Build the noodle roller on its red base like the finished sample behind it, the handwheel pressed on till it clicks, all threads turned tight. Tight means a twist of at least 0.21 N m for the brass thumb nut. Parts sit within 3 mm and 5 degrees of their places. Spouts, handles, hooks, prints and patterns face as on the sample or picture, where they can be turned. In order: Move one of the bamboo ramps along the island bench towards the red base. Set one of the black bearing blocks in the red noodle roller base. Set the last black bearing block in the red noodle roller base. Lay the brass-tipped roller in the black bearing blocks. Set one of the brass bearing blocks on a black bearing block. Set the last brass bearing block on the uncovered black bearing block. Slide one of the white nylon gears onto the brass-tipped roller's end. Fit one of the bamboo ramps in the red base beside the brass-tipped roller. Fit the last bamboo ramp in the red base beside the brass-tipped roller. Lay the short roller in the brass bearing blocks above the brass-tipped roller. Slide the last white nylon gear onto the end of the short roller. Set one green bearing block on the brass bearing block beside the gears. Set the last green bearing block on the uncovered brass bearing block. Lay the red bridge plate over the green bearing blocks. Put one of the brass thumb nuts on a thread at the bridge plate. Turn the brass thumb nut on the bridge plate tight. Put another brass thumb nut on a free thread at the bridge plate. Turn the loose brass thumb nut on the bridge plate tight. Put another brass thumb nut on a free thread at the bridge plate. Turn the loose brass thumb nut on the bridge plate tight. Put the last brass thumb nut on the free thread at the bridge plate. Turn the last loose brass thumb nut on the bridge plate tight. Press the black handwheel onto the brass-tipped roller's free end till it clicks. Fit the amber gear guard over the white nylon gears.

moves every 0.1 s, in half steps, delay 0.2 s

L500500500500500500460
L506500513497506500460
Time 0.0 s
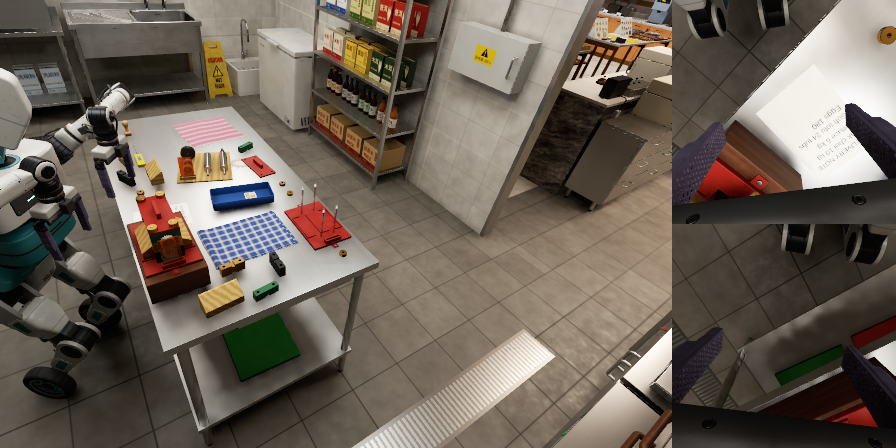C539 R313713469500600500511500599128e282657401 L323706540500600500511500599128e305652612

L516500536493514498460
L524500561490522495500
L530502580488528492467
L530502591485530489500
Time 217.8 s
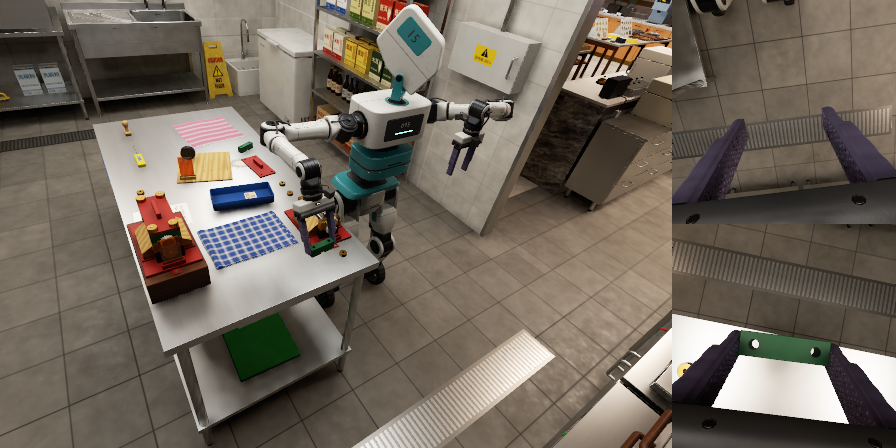C539 R512708476522593471417502445088e458654559 L645687577500600500585500553080e696638630

R598492536500504494500
R583496531
R562496525500502497500
R533496513
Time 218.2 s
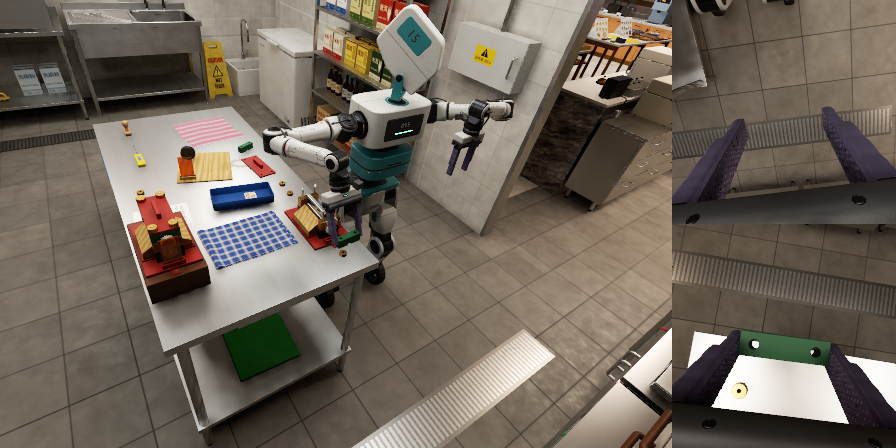C539 R533706484523592469415503447088e462658552 L645687577500600500585500553080e696638630

R511496504
hold
hold
B499500500
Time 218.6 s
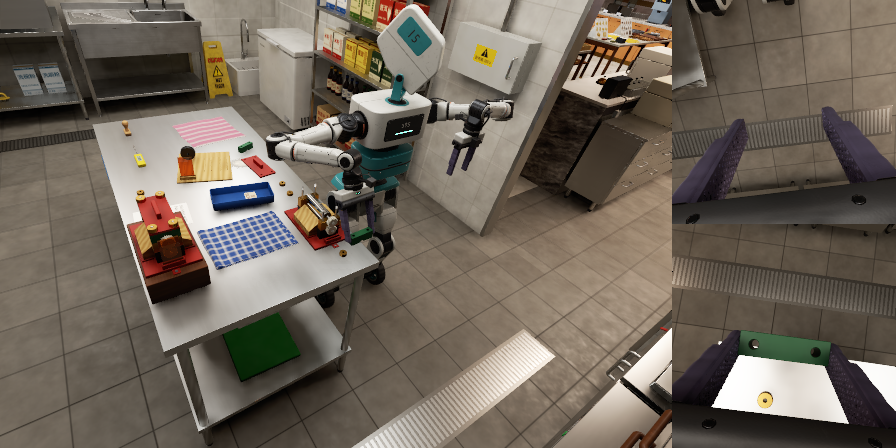C539 R540705487523592469415504448088e464660550 L645687577500600500585500553080e696638630

R498498501 B491500500
B476500500
B461500500
B452500500
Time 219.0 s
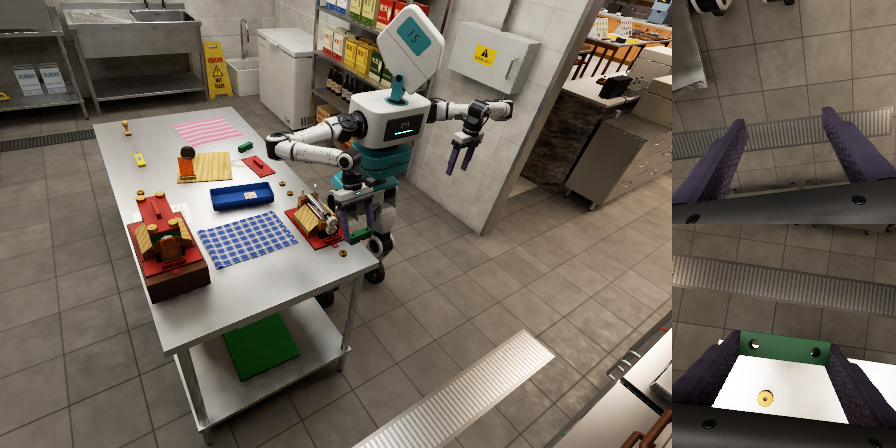C539 R538706490523593470415504448088e462660554 L643688580499600501585500553080e694638634

B451500500
B457500500
B469500500
B485500500
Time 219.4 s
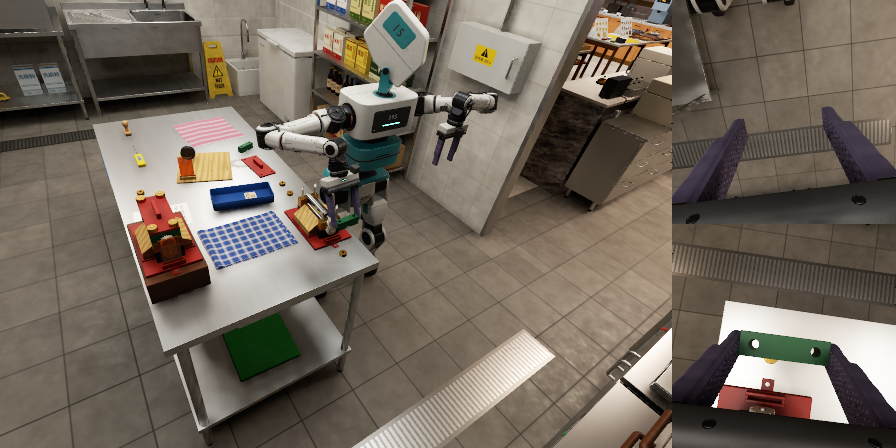C539 R526705509524592469415504448088e451660572 L632687599500600500585500553080e683638651

B491500500
B482500500
B466500499
B453500498
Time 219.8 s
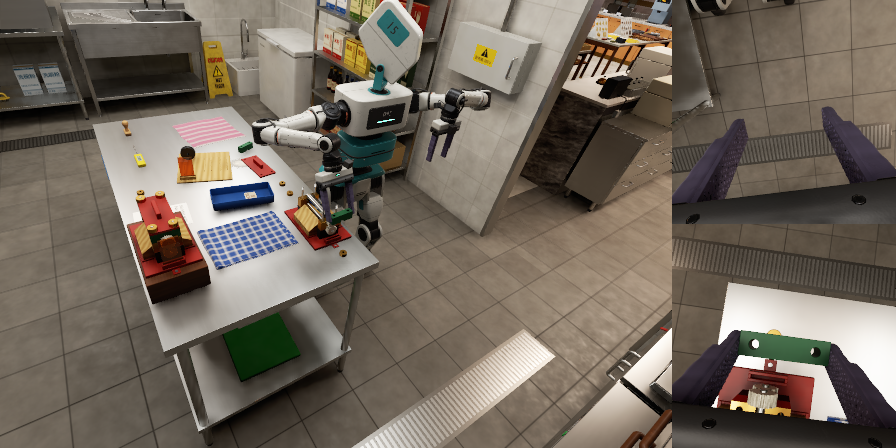C539 R523706514523593470415504448088e447660578 L629688604499600501585500553080e679638658

B449500498
B455500498
B467500499
B484500499
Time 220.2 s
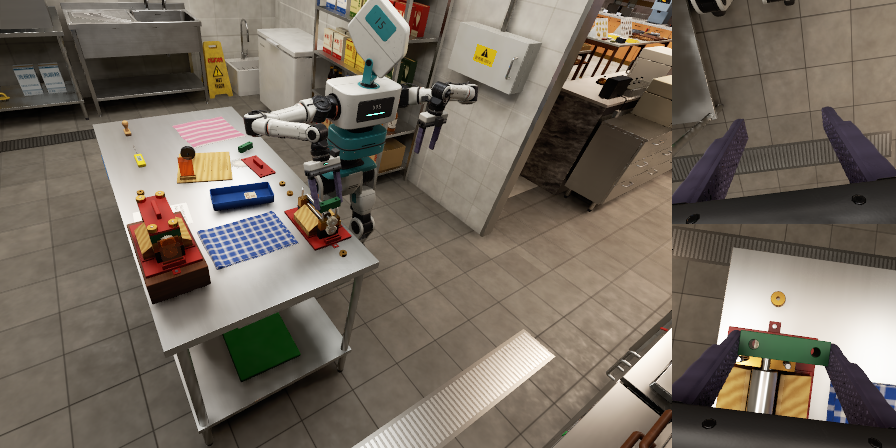C539 R511705533523592469415504448088e436660597 L617687623500600500585500552080e668638674

hold
hold
hold
hold
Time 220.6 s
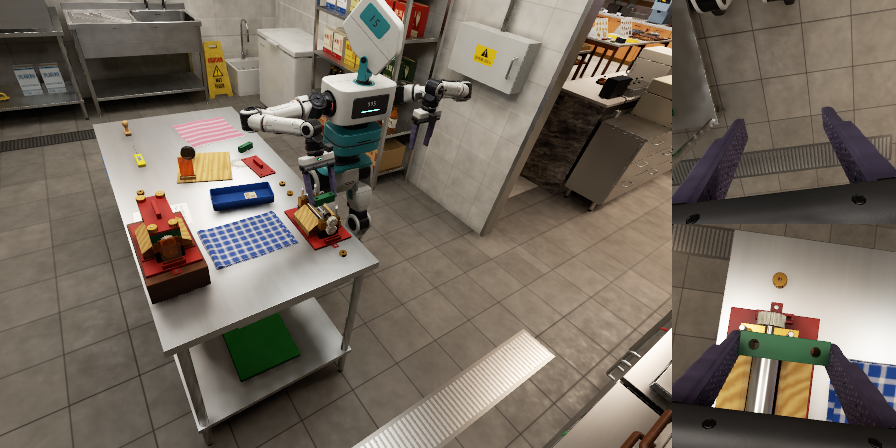C539 R508706536523592469414504448088e433659601 L615687626500600500585500552080e666638678

hold
hold
R517498501
R533498501
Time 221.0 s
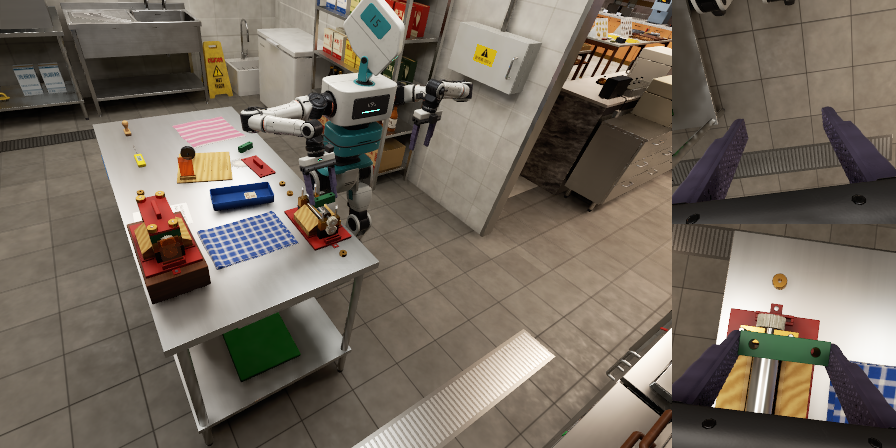C539 R509706536523592469414504448088e434660600 L615687625500600500585500552080e666638678

R533504501
R524510500500502500500
R513508502
R504500502500500500500
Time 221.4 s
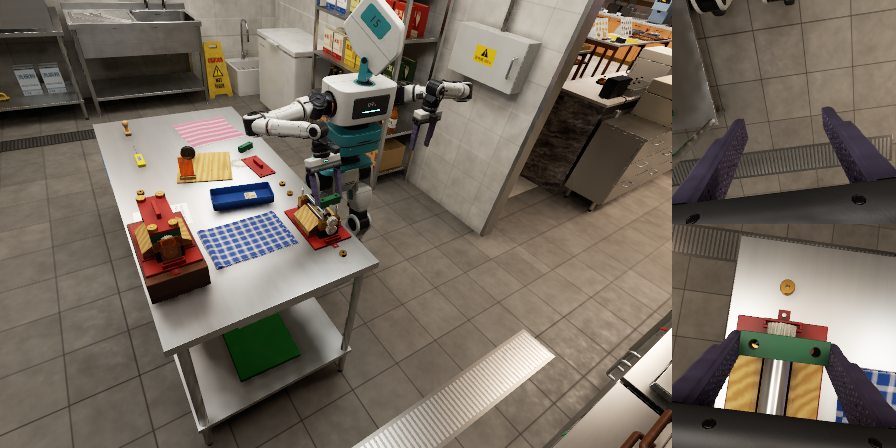C539 R515707536523592469414504449088e437663596 L615687625500600500585500552080e666638678

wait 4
R500496500
hold
hold
R500498500
R500502500
R498506501
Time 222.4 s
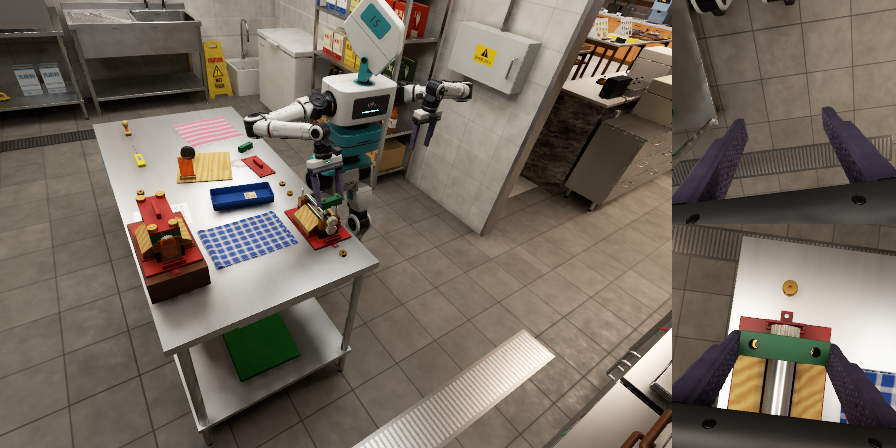C539 R515707536523592469414504449088e438663595 L615687626500600500585500552080e666638678

R498508501
R498508501
R498508501
R498508501
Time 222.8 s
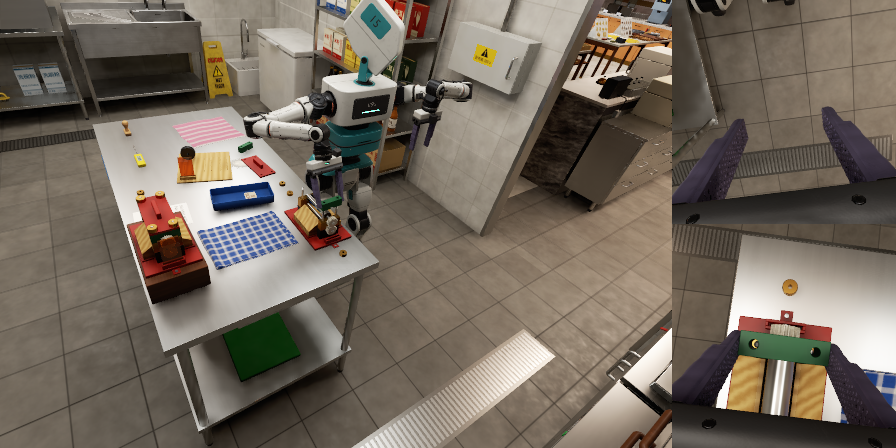C539 R515709536523592469414504449088e437663596 L615687626500600500585500552080e666638678

R498510501
R498510501
R500508500
R500506500
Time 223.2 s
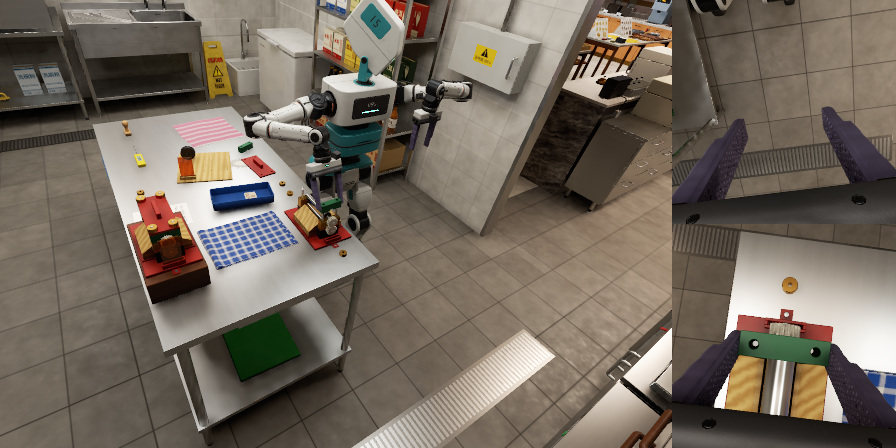C539 R515712536523592469414504449088e437663596 L615687626500600500585500552080e666638678

R500508500
R500508500
hold
R498498501
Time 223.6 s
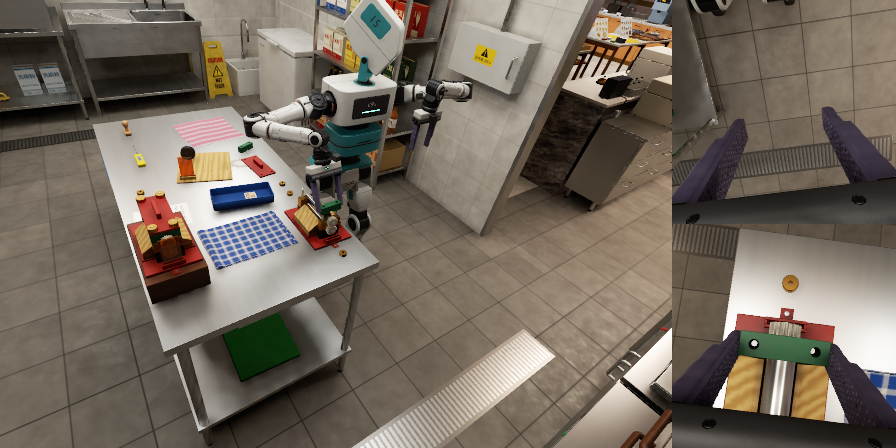C539 R515714536523592469414504449088e437663596 L615687626500600500585500552080e666638678

hold
hold
R500508500501500507500
R503520500502500511500
R503528500502500509500
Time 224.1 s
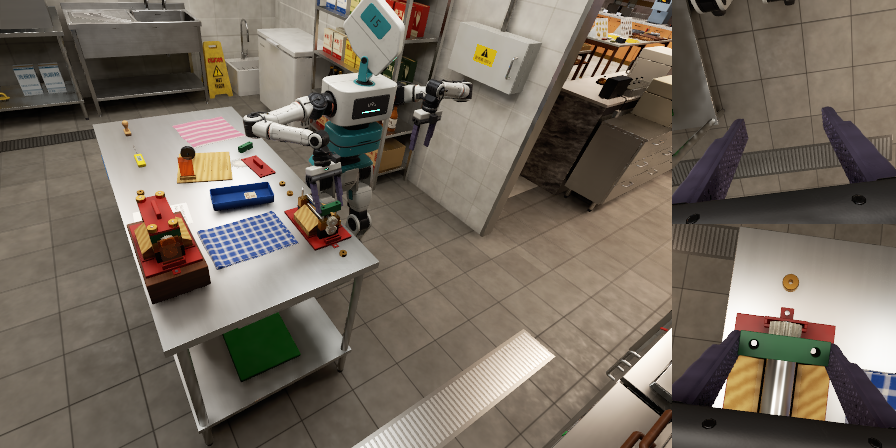C539 R515715536522593469414504449088e438664595 L615687626500600500585500552080e666638678

R501530502
R500526500
R500516500
R500506500
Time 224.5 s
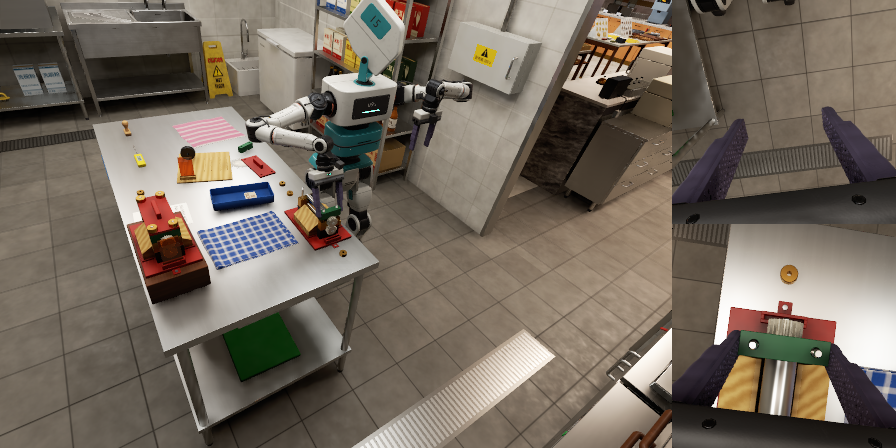C539 R515722536517594471414500449088e439666594 L615687626500600500585500552080e666638678

hold
hold
R501504502500500500512
hold
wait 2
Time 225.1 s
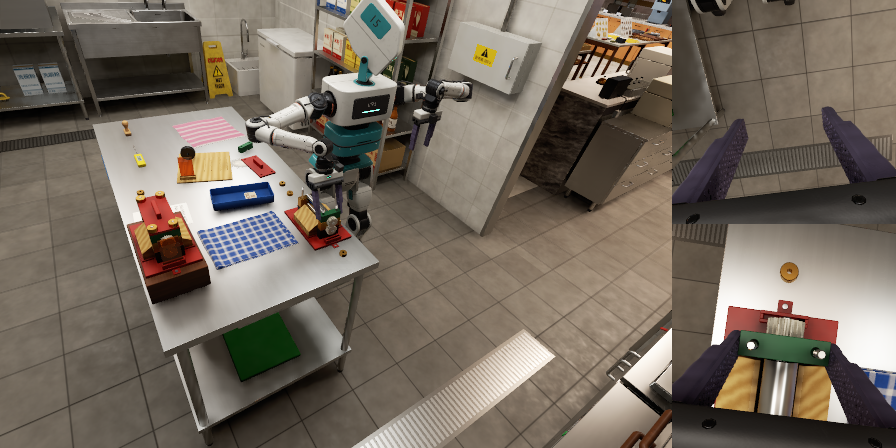C539 R515723536517594470414499449088e439666594 L615687626500600500585500552080e666638678

hold
hold
hold
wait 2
R500476500
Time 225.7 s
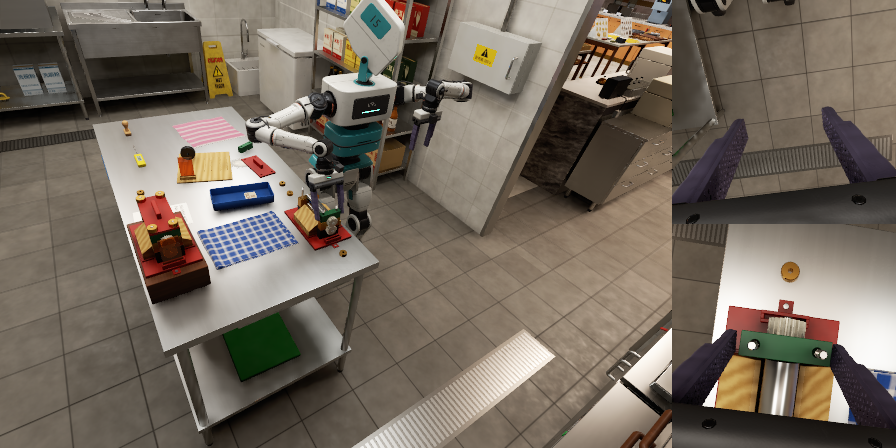C539 R516724536517594470414499449100e439667594 L615687626500600500585500552080e666638678

R498450501500500500516
R495426504500498500500
R489418512501494502500
R468438536507484505500
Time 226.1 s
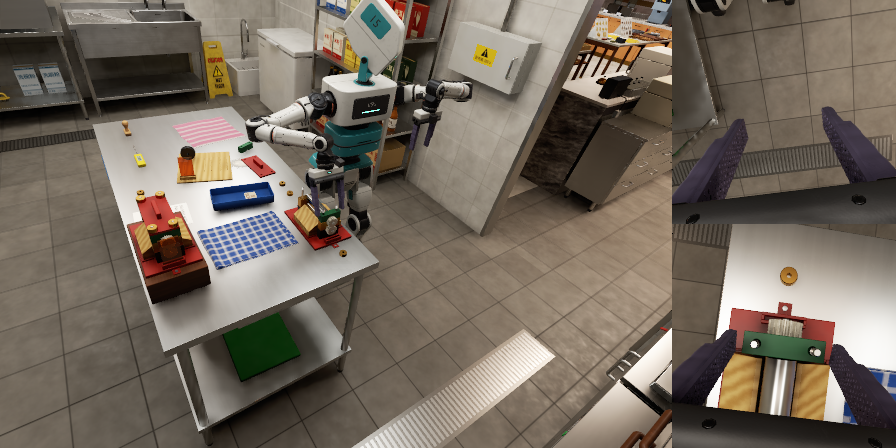C539 R515714536517594470414499448100e440665593 L615687626500600500585500552080e666638678

R444466560511474506500
R433484572511470506500
R431496576509468508500
R434510574511470509500
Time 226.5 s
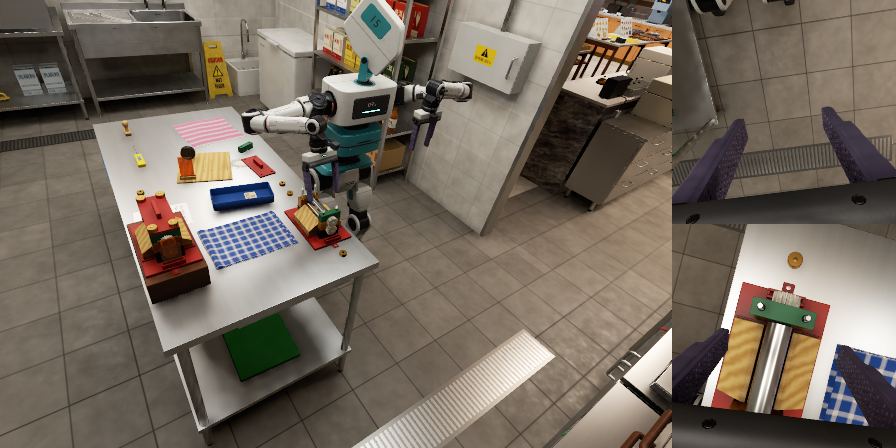C539 R506705546518596477422499437116e435661598 L615687626500600500585500552080e666638678

R439524570511472509500e464460574
R451528556507476508500e475472562
R466522540504484505500
R482512522504492502500
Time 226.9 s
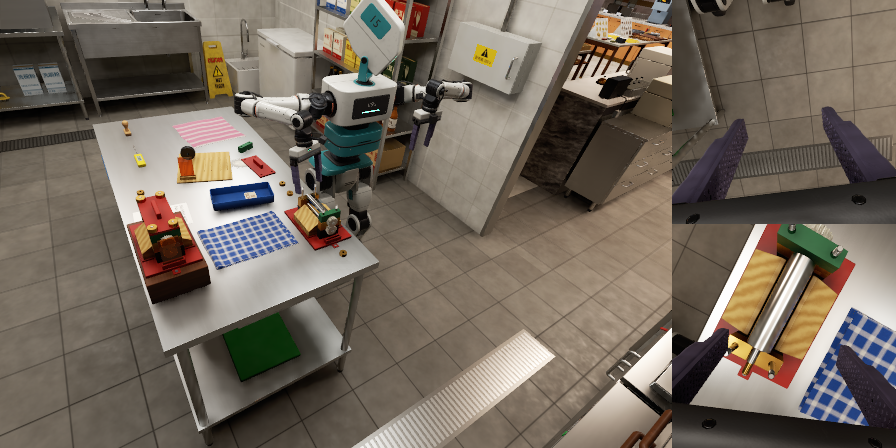C539 R491708562515598488440499420116e424649619 L615687626500600500585500552080e666638678

hold
R500502500
hold
hold
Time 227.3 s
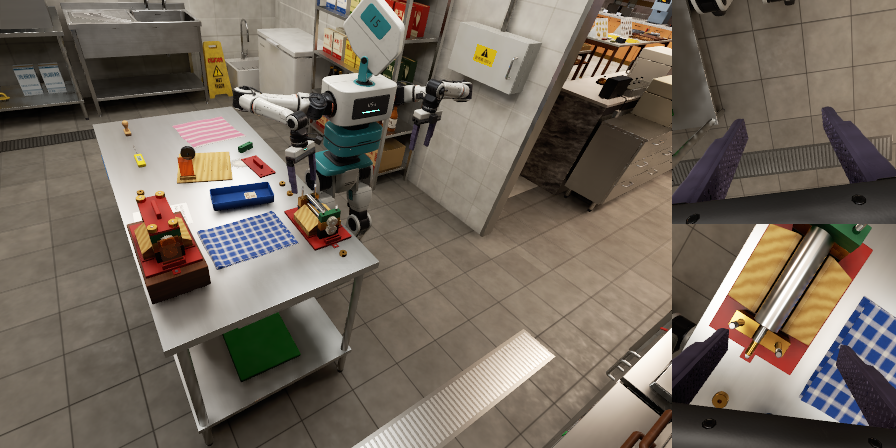C539 R489710565515598490443500418116e423647622 L615687626500600500585500552080e666638678

B497500500
B491500500
B483500500
B476500500
B470500500
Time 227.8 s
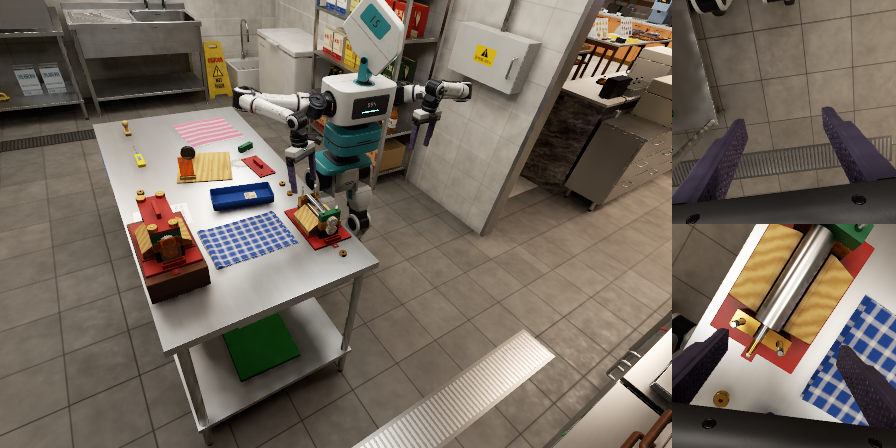C539 R488710567515598490443500418116e421648625 L614688627500600500585500552080e664638681

B464500500
B458500501
B452500501
B447500500
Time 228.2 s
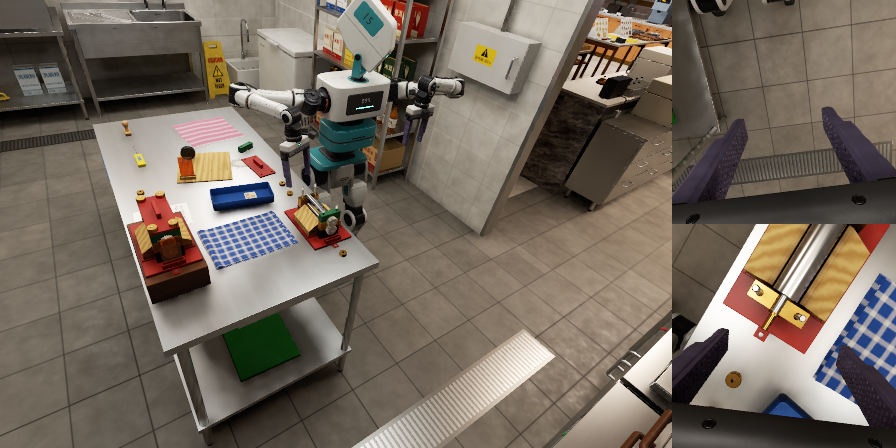C539 R481710580515598490443500418116e413648638 L606688640500600500585500552080e656638694

B443500500
B440500500
B437500500
B434500501
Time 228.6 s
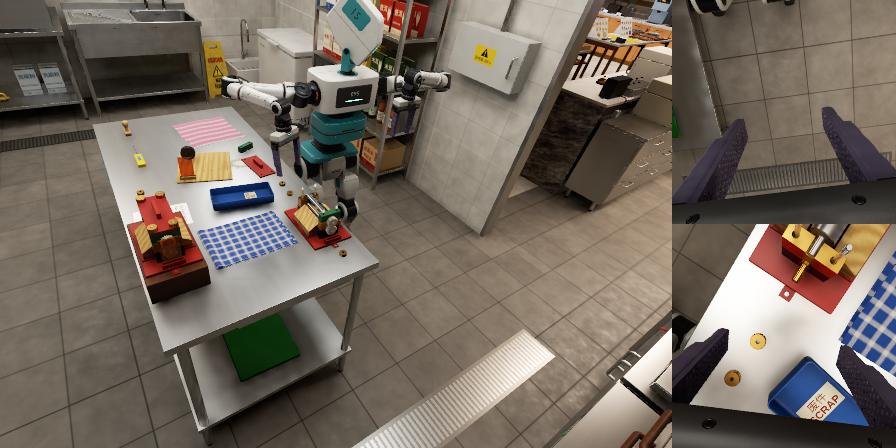C539 R468710600515598490443500418116e400648659 L594687661500600500585500552080e643638716

B431500501
B429500500
B429500500
B429500501
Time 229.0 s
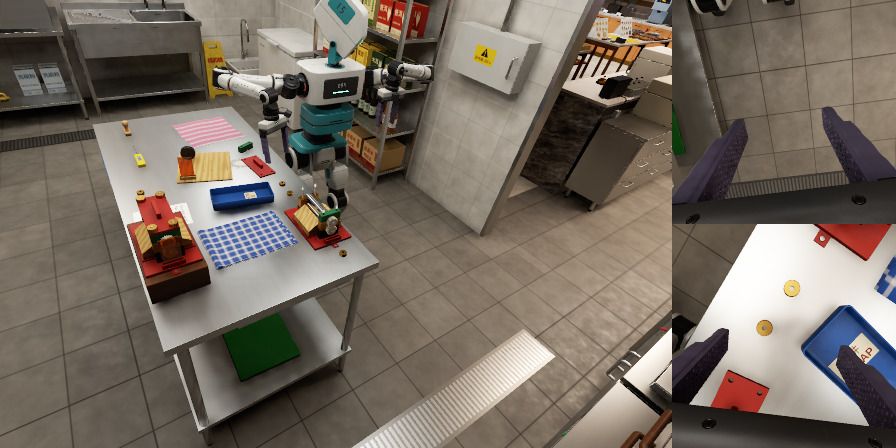C539 R453710626515598490443500418116e384648685 L579687687500600500585500552080e628638742

B430500501
B431500500
B433500500
B436500500
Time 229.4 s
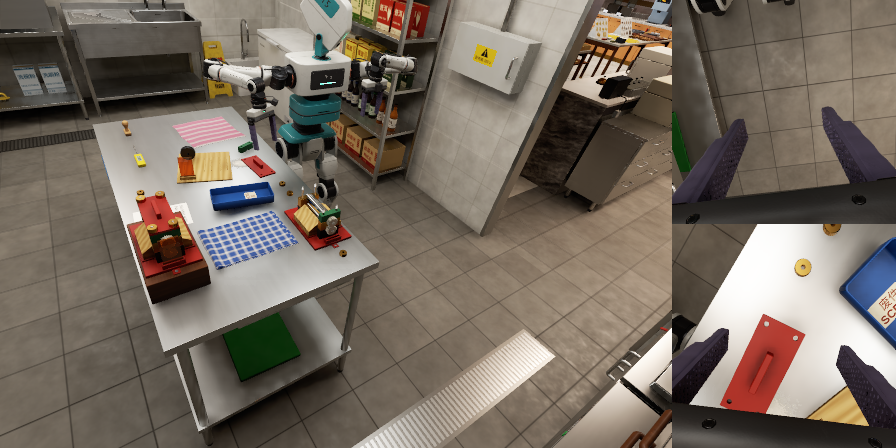C539 R437710653515598490443500418116e368648712 L562687714500600500585500552080e611638769

B439500501
B442500501
B446500500
B452500500
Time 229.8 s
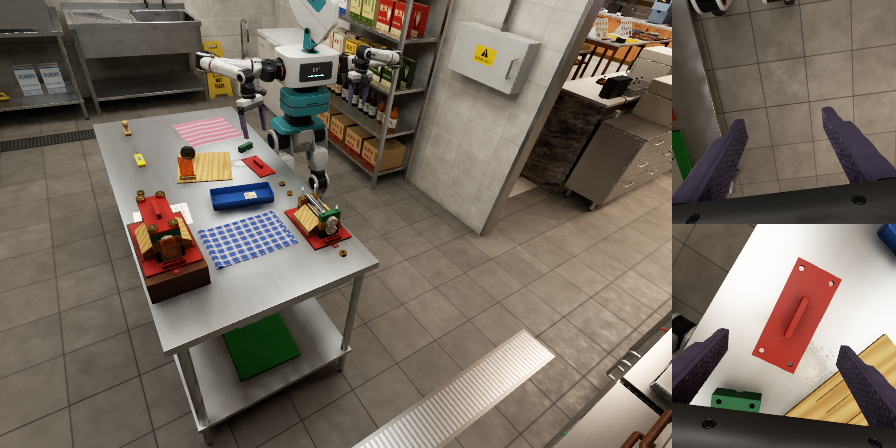C539 R422710677515598490444500417116e354648736 L548687738500600500585500553080e597638793

B457500500
B463500500
B469500500
B475500500
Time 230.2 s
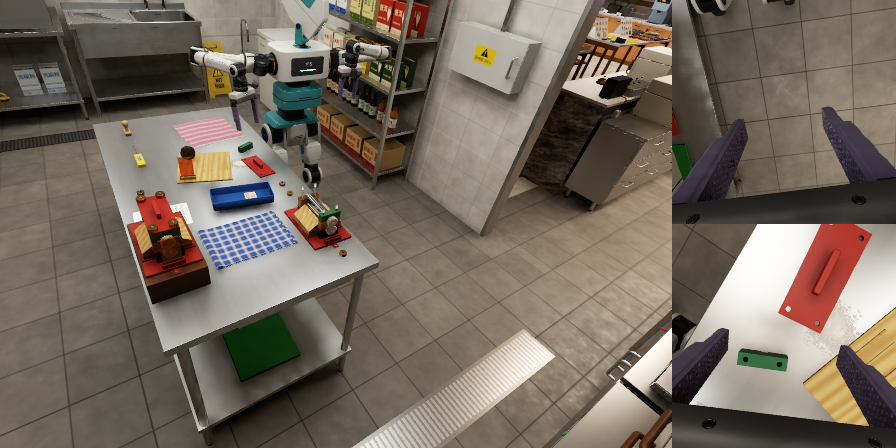C539 R413710693515598490444500417116e346648749 L538687754500600500585500553080e589638806

B482500500
B489500500
B495500501
hold
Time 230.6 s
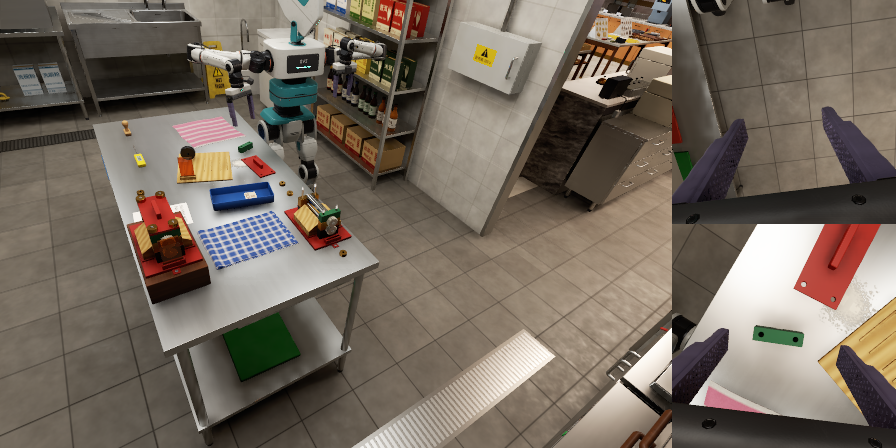C539 R406710703515598490444500417116e340648759 L532687764500600500585500553080e583638816

hold
hold
hold
R494516505
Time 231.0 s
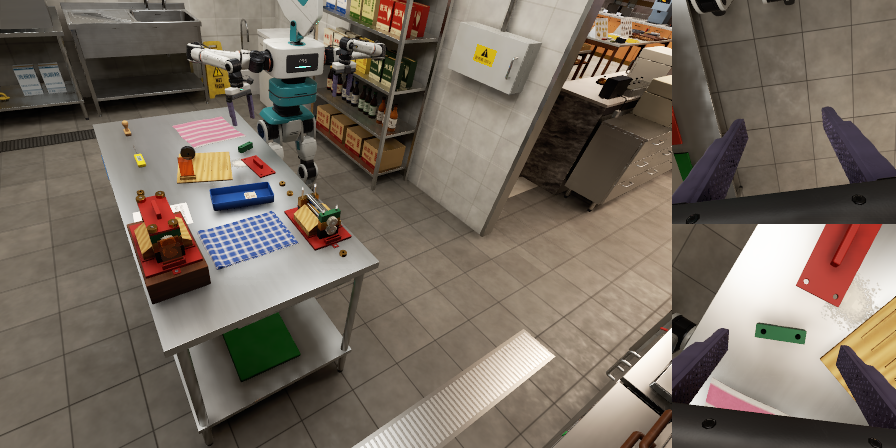C539 R406710704515598490444500417116e339648760 L532687765500600500585500553080e582638817

R488536511500502500500
R484556512
R486570512
R492578507
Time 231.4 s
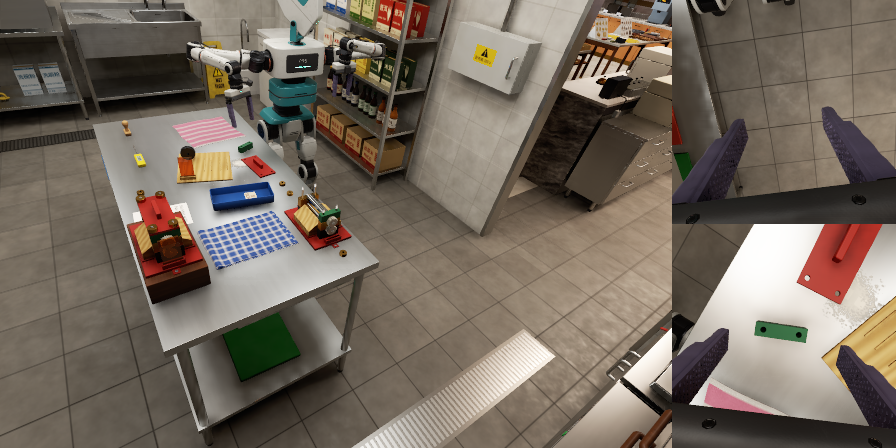C539 R404715705515598490443500418116e339646763 L532687765500600500585500553080e582638817

R497576503
R500560500
R500542500
R500522500
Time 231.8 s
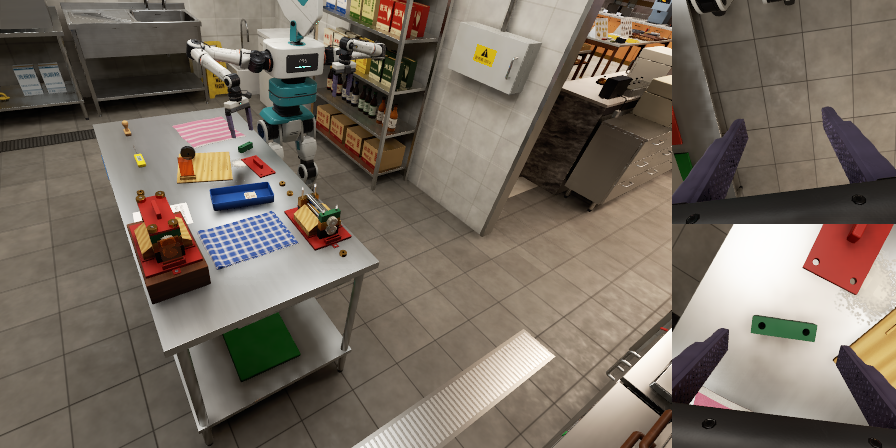C539 R403732706515598490443500418116e339645761 L532687765500600500585500553080e582638817

hold
hold
R500500500
R500502500
